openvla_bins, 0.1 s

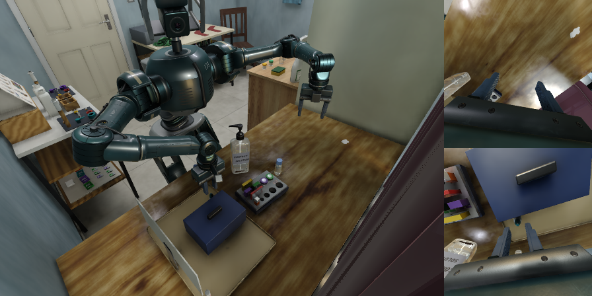R -43 148 831, 4 77 64, -78 43 -46, 31. L 366 -140 928, 5 76 64, 96 15 -25, 78. Base. Camera 744, -5 -76 -65

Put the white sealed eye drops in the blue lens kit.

129 133 132 128 128 128 69 128 128 128 128 128 128 180 128 128 128
